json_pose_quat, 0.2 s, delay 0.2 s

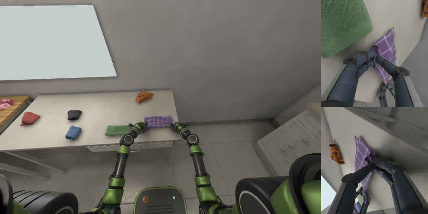R 579 -121 827, 62 34 -71, -62 -34 -70, 0, tips 0 -6 146, 12 5 147, -12 4 148. L 584 90 828, 56 -32 -76, 66 -38 65, 0, tips 0 11 147, 12 -5 148, -12 -4 148. Base. Head -3 49. Camera 111 -4 1600, 66 -3 -75, -5 -100 0
{"right": {"position": [0.579, -0.121, 0.827], "rotation": [0.328, -0.797, 0.469, -0.193], "gripper": 0.000, "thumb": [0.000, -0.006, 0.146], "index": [0.012, 0.005, 0.147], "middle": [-0.012, 0.004, 0.148]}, "left": {"position": [0.584, 0.090, 0.828], "rotation": [0.297, 0.813, 0.469, 0.176], "gripper": 0.000, "thumb": [0.000, 0.011, 0.147], "index": [0.012, -0.005, 0.148], "middle": [-0.012, -0.004, 0.148]}, "base": [0.000, 0.000, 0.000], "head": [-0.049, 0.849]}

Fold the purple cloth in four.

{"right": {"position": [0.569, -0.120, 0.836], "rotation": [0.316, -0.802, 0.472, -0.184], "thumb": [0.000, 0.008, 0.139], "index": [0.012, -0.005, 0.142], "middle": [-0.012, -0.008, 0.142]}, "left": {"position": [0.574, 0.090, 0.838], "rotation": [0.294, 0.815, 0.469, 0.171], "thumb": [0.000, -0.006, 0.139], "index": [0.012, 0.008, 0.142], "middle": [-0.012, 0.008, 0.142]}, "head": [-0.051, 0.851]}
